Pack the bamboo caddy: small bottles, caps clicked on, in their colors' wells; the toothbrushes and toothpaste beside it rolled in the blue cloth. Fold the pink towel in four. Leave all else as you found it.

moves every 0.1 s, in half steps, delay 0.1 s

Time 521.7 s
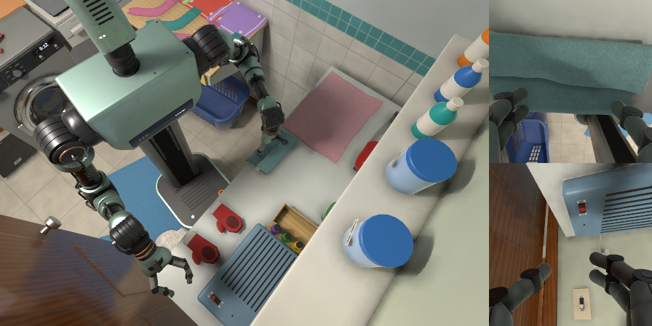C568 R451731243549564442576500565045t500468645i512531646m488530646e373740318 L527780381502600500436501423094t500555647i512444647m488443648e498721456

L465482433498500496500t500506498i500501499m500500499
L465490439498500499500t500498499i500503499m500502499
L468498444502500501500i500504500m500504500
L470500449503500503500t500495500i500505500m500507500
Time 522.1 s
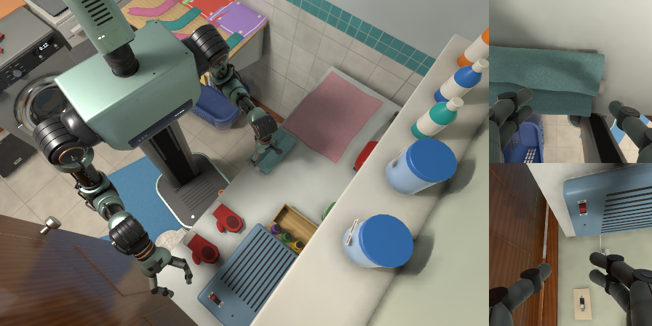C568 R450731243549564442576500565045t500468645i512531646m488530646e373740318 L520776368503600498436501423091t500555646i512448647m488446647e478737435

L471500454503500503500t500496500i500505500m500504500
L474502460503500503500t500493500i500505500m500504500
L479502469t500498500i500505500m500504500
L486500480500500503500t500498500i500504500m500504500
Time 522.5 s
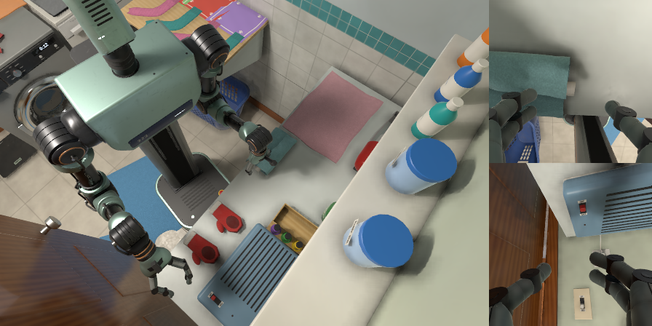C568 R450731243549564442576500565045t500468645i512531646m488530646e373740318 L514776357501600500436501423080t500550646i512453647m488452647e462741414

L492500491t500499500m500504500
L498500499500500500500t500497500m500503500
Lt500497500
Lt500499500i500502500
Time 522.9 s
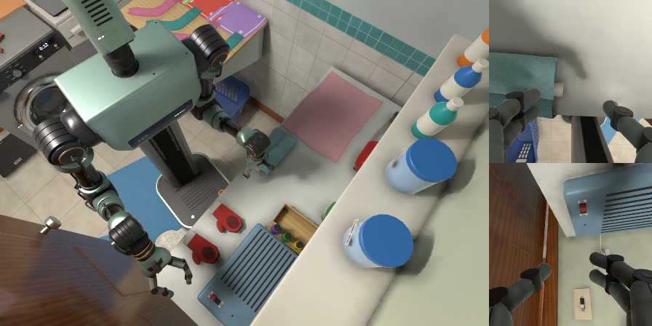C568 R450731243549564442576500565045t500468645i512531646m488530646e373740318 L512777354500600501436501423074t500547646i512457647m488456647e459740409

Lt500492499i500507499m500507499
Lt500499500i500502500m500502500
Lt500492500i500505500m500506500
L500500503t500502500i500496500m500497500
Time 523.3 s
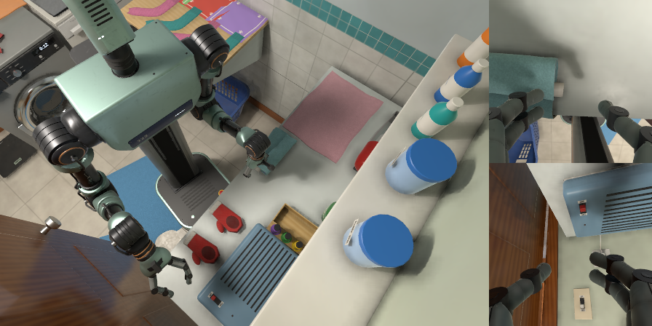C568 R450731243549564442576500565045t500468645i512531646m488530646e373740318 L512777354500600501436501423065t500542645i512460646m488460647e459740409

hold
Li500496500
hold
hold
Lt500496502i500501501m500501501
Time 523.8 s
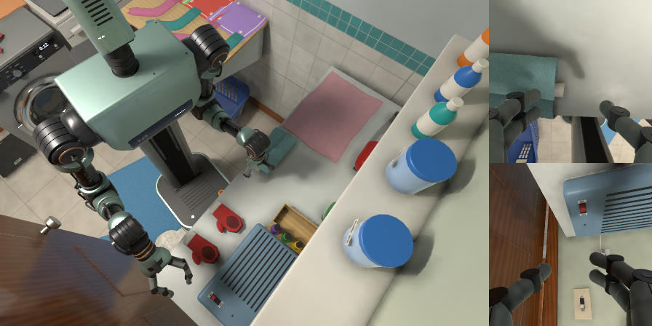C568 R450731243549564442576500565045t500468645i512531646m488530646e373740318 L512777354500600501436501423069t500544645i512457646m488458646e459740409

Lt500477505i500508505m500509505
Lt500454503i500521509m500521508
Lt500435492i500528508m500528508
Lt500435480i500528504m500527505
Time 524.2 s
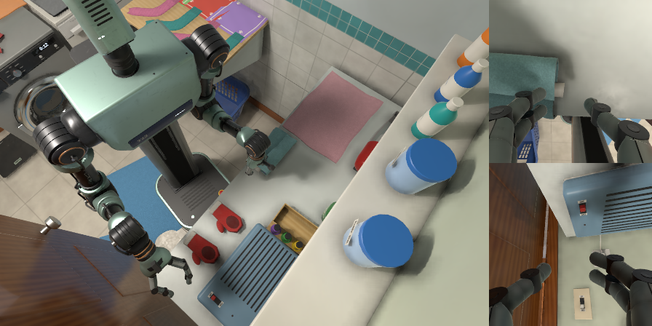C568 R450731243549564442576500565045t500468645i512531646m488530646e373740318 L512777354500600501436501423032t500516651i512466653m488467653e459740409

hold
Lm500512499
Lt500487492i500506499m500510498
Lt500493495i500517491m500518490
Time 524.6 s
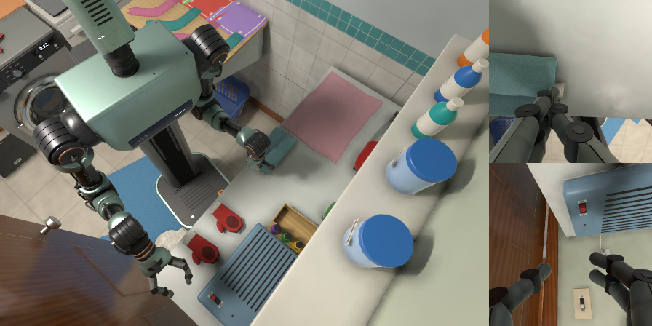C568 R450731243549564442576500565045t500468645i512531646m488530646e373740318 L512777354500600501436501423000t500479644i512478657m488477658e459740409

Lt500506499i500517475m500517476
Lt500518501i500512458m500515458
Lt500520502i500507460m500506457
Lt500522505i500500470m500500469
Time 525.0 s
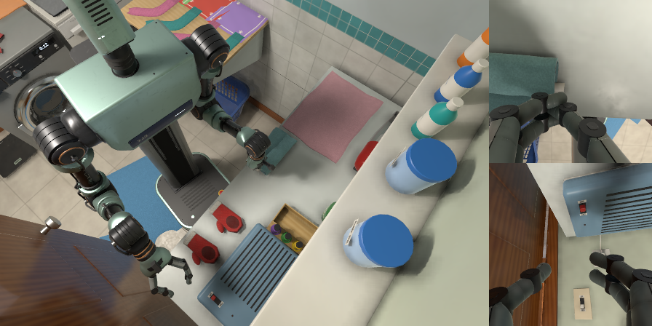C568 R450731243549564442576500565045t500468645i512531646m488530646e373740318 L512777354500600501436501423000t500480638i512489634m488491633e459740409

Lt500521510i500501480m500499484
Lt500524515i500503485m500501489
Li500503487m500501490
L499502502m500501491
L499506502t500526519i500503488
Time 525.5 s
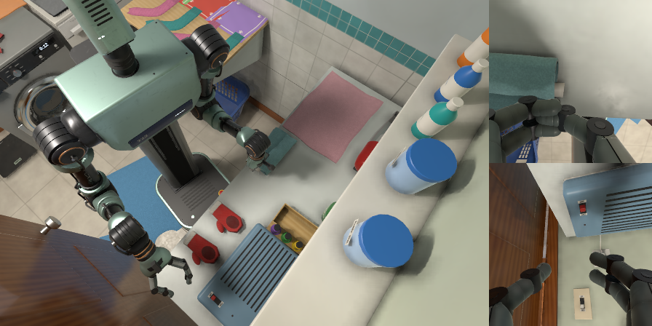C568 R450731243549564442576500565045t500468645i512531646m488530646e373740318 L512777354500600501436501423000t500475625i512483622m488485622e459740409

L497506500i500502488m500500492
Lt500523518m500500492
L499500502
Lt500522518i500501489m500500492
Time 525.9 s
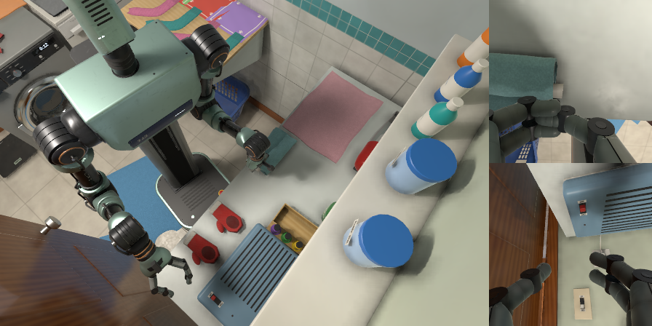C568 R450731243549564442576500565045t500468645i512531646m488530646e373740318 L512778354500600501436501423000t500474624i512483621m488484621e458740409

Lt500528521i500501489m500500492
Lt500527521i500500489m500499492
Lt500525519i500500489
Lt500528520i500498495m500498496
Lt500545527i500490509m500489511
Lt500574531i500467525m500465526
Lt500597524i500449527m500448527
Li500440516m500444517
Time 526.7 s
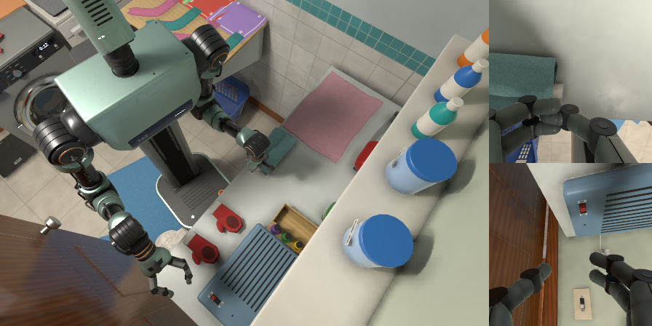C568 R450731243549564442576500565045t500468645i512531646m488530646e373740318 L512778354500600501436501423000t500483632i512481629m488482630e458740409

Lt500547493i500464502
Lt500521492i500486498m500484498
Lt500510496m500494499
Lt500505498i500502500m500498499
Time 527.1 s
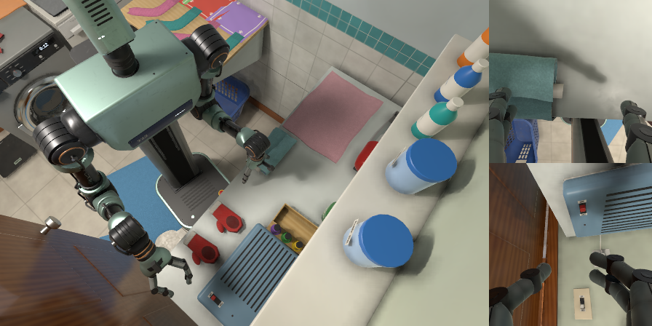C568 R450731243549564442576500565045t500468645i512531646m488530646e373740318 L512778354500600501436501423126t500573647i512422646m488425647e459740409

Lt500501500i500502500m500502500
L502498501t500499501 B499500500
L506498500 B498499500
L507498498t500498500i500501500 B496498500
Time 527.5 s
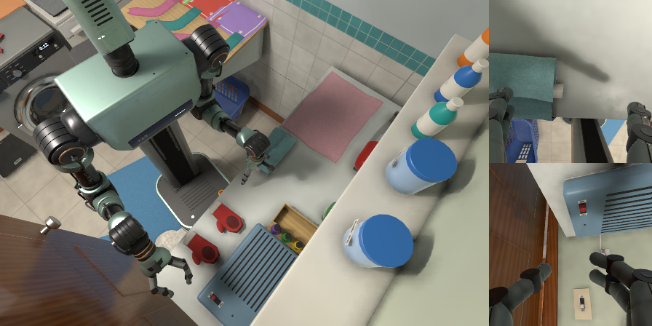C568 R450731243549564442576500565045t500468645i512531646m488530646e373740318 L512778354500600501436501423126t500578645i512425646m488425647e459740409

L507498498m500501500 B495497500
L510498495 B494497500
L512500495 B493497500
L515500494t500499500 B492497500
